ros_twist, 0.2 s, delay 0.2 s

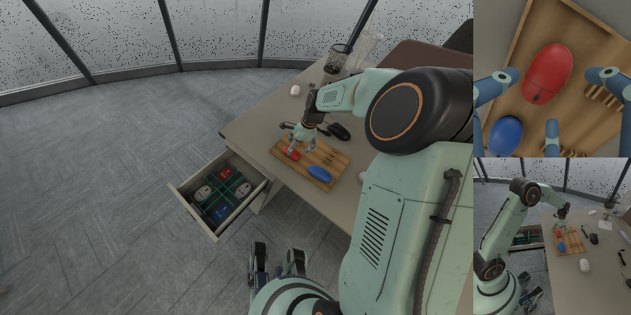R 524 24 267, 0 1 -100, 81 -59 -1, 82, tips 0 -49 147, 42 24 147, -43 25 147. Base. Head 9 57. Camera 53 221 845, 54 9 -84, 16 -99 0

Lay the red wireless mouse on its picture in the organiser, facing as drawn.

twist: {linear: {x: -0.001, y: 0.001, z: -0.061}, angular: {x: 0.00, y: 0.00, z: 0.00}}
gripper: {position: 0.069}
thumb: {thumb_x: 0.000, thumb_y: 0.005, thumb_z: -0.002}
index: {index_x: -0.001, index_y: -0.002, index_z: -0.002}
middle: {middle_x: -0.001, middle_y: -0.003, middle_z: -0.002}
cmd_vel: {linear: {x: 0.000, y: 0.000}, angular: {z: 0.00}}
head: {pan: 0.00, tilt: 0.00}
